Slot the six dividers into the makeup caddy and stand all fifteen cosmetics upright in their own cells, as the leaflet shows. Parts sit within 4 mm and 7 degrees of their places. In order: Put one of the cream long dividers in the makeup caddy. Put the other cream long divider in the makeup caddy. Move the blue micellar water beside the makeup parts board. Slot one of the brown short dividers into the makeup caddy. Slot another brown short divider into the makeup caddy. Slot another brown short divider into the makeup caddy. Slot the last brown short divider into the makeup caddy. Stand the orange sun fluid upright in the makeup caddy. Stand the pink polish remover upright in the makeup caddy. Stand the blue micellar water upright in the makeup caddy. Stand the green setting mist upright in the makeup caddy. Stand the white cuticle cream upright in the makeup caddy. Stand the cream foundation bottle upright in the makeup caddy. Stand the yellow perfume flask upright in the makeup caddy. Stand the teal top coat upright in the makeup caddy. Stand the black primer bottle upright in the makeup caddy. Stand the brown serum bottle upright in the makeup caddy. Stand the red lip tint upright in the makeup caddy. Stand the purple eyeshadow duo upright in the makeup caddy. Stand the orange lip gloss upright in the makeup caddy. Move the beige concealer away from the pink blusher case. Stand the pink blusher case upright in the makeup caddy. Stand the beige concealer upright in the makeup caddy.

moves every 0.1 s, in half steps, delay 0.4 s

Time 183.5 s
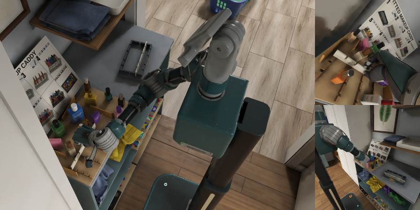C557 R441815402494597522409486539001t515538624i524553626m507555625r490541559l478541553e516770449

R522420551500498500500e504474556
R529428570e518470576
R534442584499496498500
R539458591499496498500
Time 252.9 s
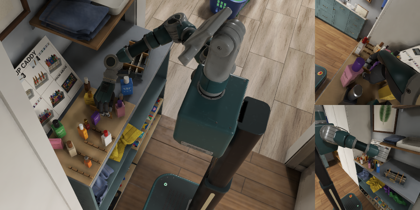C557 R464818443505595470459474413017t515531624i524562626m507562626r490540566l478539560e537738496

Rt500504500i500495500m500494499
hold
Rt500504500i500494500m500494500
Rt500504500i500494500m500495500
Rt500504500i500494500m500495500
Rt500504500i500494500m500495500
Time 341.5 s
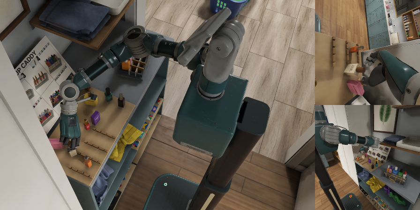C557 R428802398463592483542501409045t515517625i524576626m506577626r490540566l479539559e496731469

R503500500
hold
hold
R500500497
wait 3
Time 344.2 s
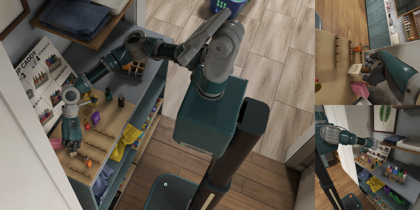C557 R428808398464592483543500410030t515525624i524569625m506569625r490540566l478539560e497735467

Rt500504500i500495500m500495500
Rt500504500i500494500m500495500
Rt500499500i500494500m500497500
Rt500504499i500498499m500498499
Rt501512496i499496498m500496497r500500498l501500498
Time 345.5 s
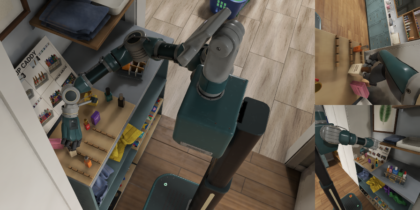C557 R428808398464592483543500410014t515532624i524561625m507561625r490540563l479539557e497735467

R502486496t501513496i498493498m500493497r500501497l500501498
Rt501515495i498492498m500492497
Rt501517495
Ri499492497r499501499l500501499
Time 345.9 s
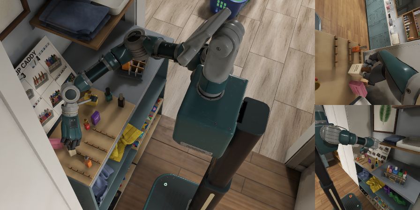C557 R428805398463592483543501410014t515532624i524561625m506561625r491540560l480539554e497734469

R500496497
R503482498r499501499e495486504
R504464499e499474513
R512444506m500491496r500502499l500501499e507464527
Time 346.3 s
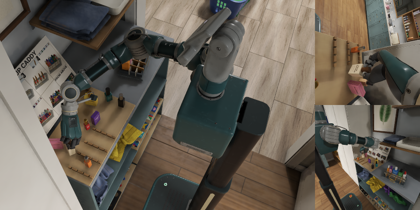C557 R428803398464592483543500410013t515532624i523560626m506561625r491541557l479540552e497733469

R525430514500504500500e518460541
R543422528500506500500e532452558
R559424541500508500500e548448569
R573436553500510497500
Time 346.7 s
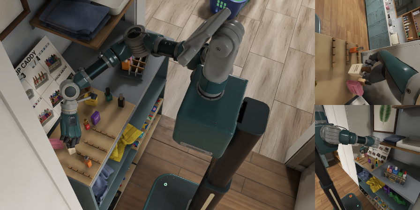C557 R429800398463592483543501410013t515533624i524560625m506561625r490541556l479541551e496730470

R582452559500512497500
R585466562499514498500
R585476567500514500500e599478564
R585484569502514499500e603478556
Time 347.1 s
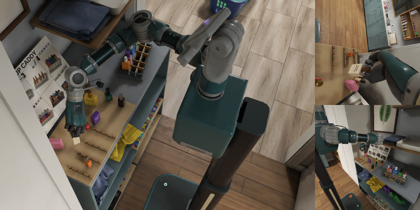C557 R438783405462591485538501408013t515533624i524560625m506561625r490543556l478542551e506718486

R583492573500514497500e610484549
R581496574499514498500e615490540
R578498577499514498500e620490532
R573498580502514499500e617488521
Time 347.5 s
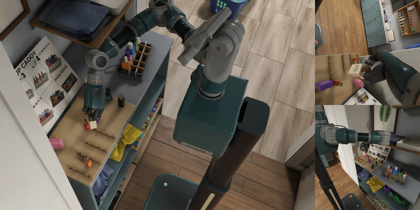C557 R453777418461591488530500405013t515533624i524560625m506561625r490543556l478542551e521714497

R569500586502514499500e621488514
R566500588500514497500e617490504
R561500591500516497500e609484497
R554498594502516499500
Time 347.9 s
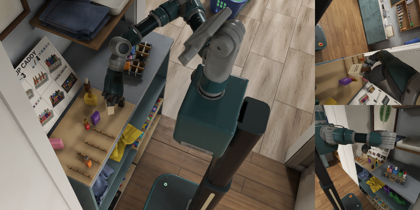C557 R470775434461592492520500402013t515533624i524560625m506561625r490543556l478542551e545711506

R548498596502514499500
R543500600499514498500
R537500602499516498500
R529498605502516499500
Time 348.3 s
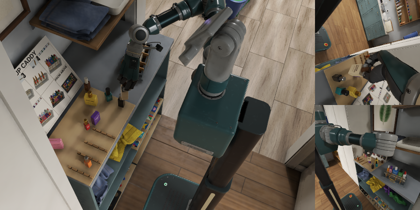C557 R484775453461592496509500400013t515533624i524560625m506561625r490543556l478542551e569708507

R528498606502516499500
R523500607502514499500
R519498608502514499500
R511498608502514499500
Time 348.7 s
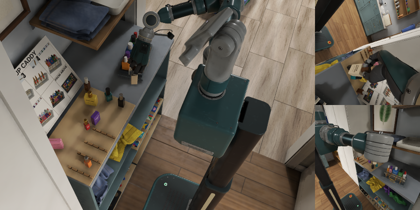C557 R493775475461592500498499400013t515533624i524560625m506561625r490543556l478542551e585705505

R509500607500514500500
R507504609500514500500
R506510607502514499500
R504524604502514499500
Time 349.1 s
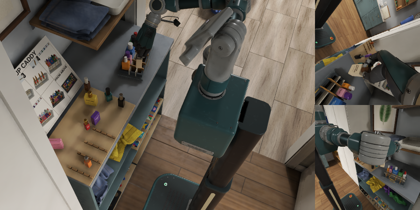C557 R498775501462592505486499401013t515533624i524560625m506561625r490543556l478542551e590704503

R502538595502514499500
R502554575502510499500e441516513
R503560552502508499500
R501552529
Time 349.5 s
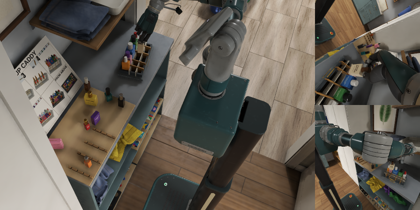C557 R500776522463592507478499403013t515533624i524560625m506561625r490543556l478542551e586705504

R503544508
R502522499
R502506496
hold
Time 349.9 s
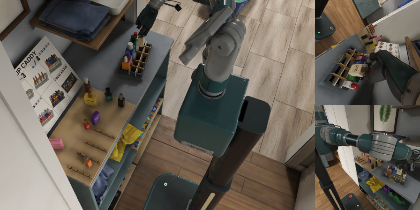C557 R500788540464593510470499405013t515533624i524560625m506561625r490543556l478542551e573710507

hold
hold
hold
hold
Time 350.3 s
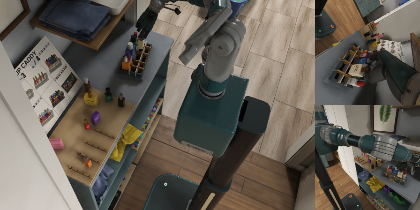C557 R500793540464593511470499405013t515533624i524560625m506561625r490543556l478542551e571711507

R501496494
hold
hold
hold
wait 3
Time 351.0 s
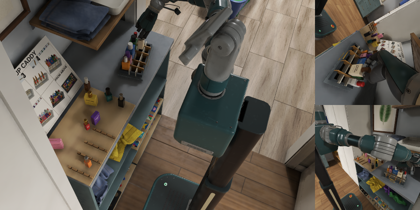C557 R500793540464593511470500405013t515533624i524560625m506561625r490543556l478542551e572711507

R498502497499502498500
R495506496500504497500
R495510496500504497500
R500510497
R502510499
R503510498
R501510494
R501512494
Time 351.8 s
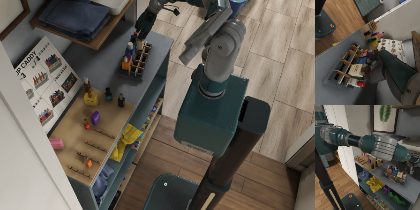C557 R499794540466593511468500405013t515533624i524560625m506561625r490543556l478542551e570712507

R500520497
R500530497e482532499
R502534496
R504532495
